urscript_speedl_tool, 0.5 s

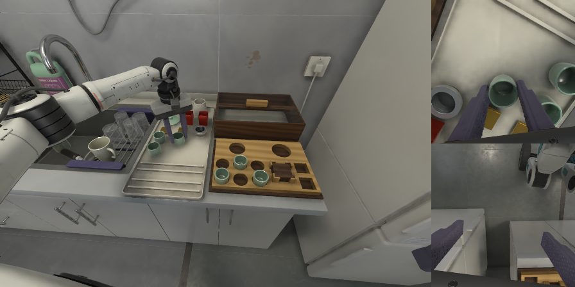R 358 272 37, 0 100 0, -97 0 24, 128. L -148 436 492, 0 100 1, -85 0 -53, 45. Base. Camera 1272, 0 69 72, 100 0 0

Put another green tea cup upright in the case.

speedl(in_tool([0.000, 0.000, 0.000, 0.00, 0.00, 0.00]), a=5) # right
rq_move(0) # right
speedl(in_tool([0.000, -0.001, -0.028, 0.00, 0.00, 0.00]), a=5) # left
rq_move(185) # left
set_base([0.000, 0.000, 0.000])
